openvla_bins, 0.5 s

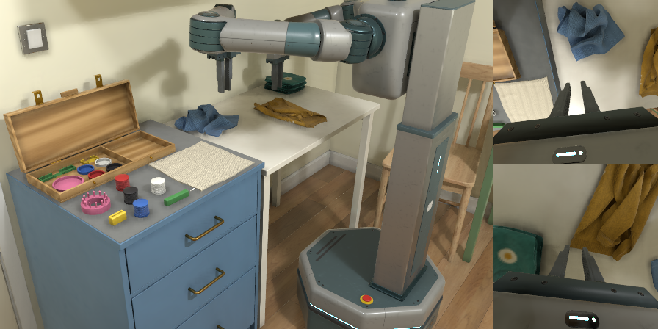R 139 -361 2250, -1 89 46, -57 37 -73, 32. L -81 -279 1786, -2 89 46, 63 -35 69, 26. Base. Camera 1548, 1 -89 -46

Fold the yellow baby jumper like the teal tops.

130 132 134 128 146 137 63 128 128 128 128 128 128 51 128 128 128
